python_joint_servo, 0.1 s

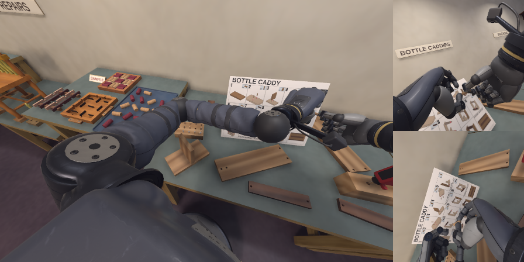R joints 51 29 -32 114 53 -82 127, 577 -47 282, 23 93 -29, 67 -37 -64, 0, tips 17 36 106, 19 54 108, 6 45 62, -10 42 56, -22 42 51. L joints 65 23 -68 122 -5 -80 85, 567 -32 297, 67 -36 -64, -71 -6 -70, 6, tips 17 -32 106, 18 -63 108, 7 -43 74, -10 -41 66, -21 -39 59. Torso joints 661. Base. Head 40 51. Camera 108 49 567, 48 41 -77, 64 -77 0
right.servo_j([0.894, 0.513, -0.560, 1.985, 0.931, -1.425, 2.224])
right.gripper.move(0.000)
right.move_thumb(0.017, 0.036, 0.106)
right.move_index(0.019, 0.054, 0.108)
right.move_middle(0.006, 0.045, 0.062)
right.move_ring(-0.010, 0.042, 0.056)
right.move_little(-0.022, 0.042, 0.051)
left.servo_j([1.131, 0.401, -1.186, 2.130, -0.087, -1.397, 1.477])
left.gripper.move(0.006)
left.move_thumb(0.017, -0.032, 0.106)
left.move_index(0.018, -0.063, 0.108)
left.move_middle(0.007, -0.043, 0.074)
left.move_ring(-0.010, -0.041, 0.066)
left.move_little(-0.021, -0.039, 0.059)
torso.move(0.661)
base.move(0.000, 0.000, 0.000)
head.move(0.699, 0.886)

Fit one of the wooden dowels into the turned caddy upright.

right.move_thumb(0.018, 0.040, 0.104)
right.move_index(0.019, 0.050, 0.106)
right.move_ring(-0.010, 0.042, 0.057)
right.move_little(-0.021, 0.041, 0.051)
left.servo_j([1.132, 0.403, -1.183, 2.139, -0.082, -1.406, 1.474])
left.move_thumb(0.017, -0.031, 0.106)
left.move_index(0.018, -0.062, 0.108)
left.move_middle(0.007, -0.043, 0.075)
left.move_little(-0.021, -0.039, 0.060)
head.move(0.697, 0.887)
